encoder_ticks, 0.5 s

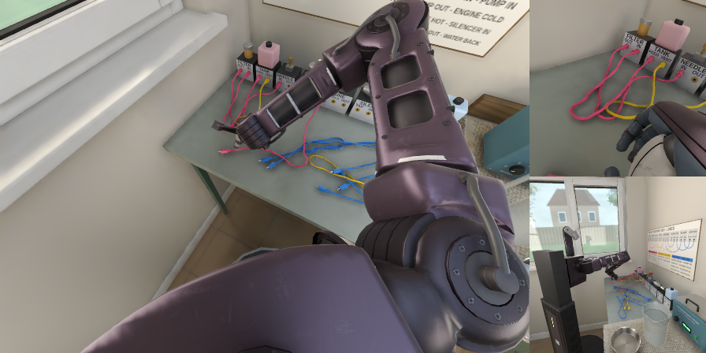R joints 100 32 -129 120 -147 66 -28, 498 -71 48, 18 37 -91, 85 -53 -4, 9, tips 15 24 90, 15 55 91, 6 36 63, -9 34 55, -18 32 50. Torso joints 639. Base. Head -19 62. Camera 112 -23 521, 44 -15 -88, -33 -94 0
3182,2412,576,3413,377,2794,1733,9,15,24,90,15,55,91,6,36,63,-9,34,55,-18,32,50,639,0,0,2048,1827,2754

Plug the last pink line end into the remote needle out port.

3130,2402,610,3411,303,2782,1658,9,15,24,90,14,56,91,6,36,63,-9,34,55,-18,32,50,640,0,0,2048,1829,2754
